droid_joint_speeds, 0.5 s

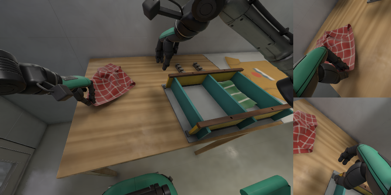R joints 100 57 -61 122 66 -94 59, 529 -172 953, 1 0 -100, 100 -1 1, 35, tips 14 22 124, 24 72 125, 7 72 125, -10 41 66, -21 39 59. L joints 130 63 -114 130 73 -51 40, 488 119 836, 0 0 -100, -83 56 0, 0, tips 16 -37 126, 25 -51 126, 6 -52 126, -10 -43 56, -22 -42 51. Torso joints 124. Base. Head -14 33. Camera 212 -21 1150, 62 -20 -76, -23 -97 7

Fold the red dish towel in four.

[0.00, 0.00, 0.00, 0.00, 0.00, 0.00, 0.00, 0.63, 0.000, 0.000, 0.000, 0.000, 0.000, 0.000, 0.000, 0.000, 0.000, 0.000, 0.000, 0.000, 0.000, 0.000, 0.000, 0.02, 0.07, 0.00, 0.16, -0.11, -0.08, 0.20, 0.99, 0.000, 0.000, 0.000, 0.000, 0.000, 0.000, 0.000, 0.000, 0.000, 0.000, 0.000, 0.000, 0.000, 0.000, 0.000, -0.001, 0.000, 0.000, 0.000, 0.00, 0.00]
